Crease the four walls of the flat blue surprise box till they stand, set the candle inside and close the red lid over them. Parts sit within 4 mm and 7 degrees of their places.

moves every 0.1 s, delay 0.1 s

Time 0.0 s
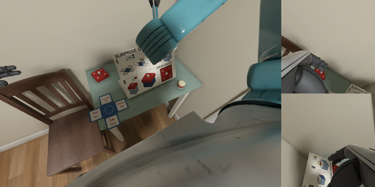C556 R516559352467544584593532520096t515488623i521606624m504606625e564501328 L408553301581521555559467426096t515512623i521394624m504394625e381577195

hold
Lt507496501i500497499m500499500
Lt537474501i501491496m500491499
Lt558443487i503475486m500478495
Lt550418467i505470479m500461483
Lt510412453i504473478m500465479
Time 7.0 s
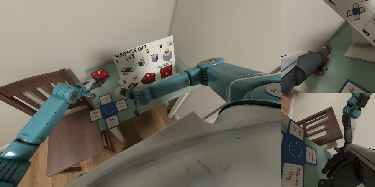C556 R471633332489591539409475533012t515534624i521561625m504561625e568580323 L436635343516598511502511401000t564404580i523420605m505416611e406590245

R493513497497513513500 L505514508500503507500
R493513496497514513500 L506514507499503507500
R494512496497514513500 L505513506500504507500
R495511497497513513500e495519482 L505512506500504507500
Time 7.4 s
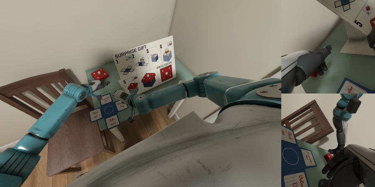C556 R468639331480590538423461551012t515534624i521561625m504561625e567590315 L438641346506599509496510401000t564404580i523420605m505416611e410590249

R495511497497513513500e495517482 L505510506500504507500
R496509498497512512500e494516483 L504509505500503507500
R497508497498510510500e495514485 L504508504500503505500
R498505499499507506500 L502505502500502503500
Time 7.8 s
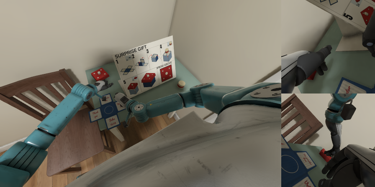C556 R466643330471588538441452565012t515534624i521561625m504561625e565596308 L439645348497600509489509401000t564404580i523420605m505416611e414589252

L501502501
hold
R500500499
hold
hold
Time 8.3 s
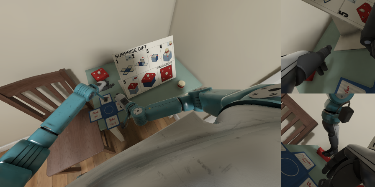C556 R465644330469587539446450568012t515534624i521561625m504561625e564597307 L439646349495599510488509401000t564404580i523420605m505416611e414589253

R500501500
R501505500
R502510500
R502514500 L500501500
R501515500 L501502501
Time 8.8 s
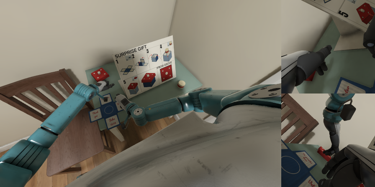C556 R466647329469587539446450568012t515534624i521561625m504561625e564598306 L439646349495599510488509401000t564404580i523420605m505416611e414589253

R500513500 L501503501
R500511500 L501504500
R501509499 L500506500
R501508498 L500509500
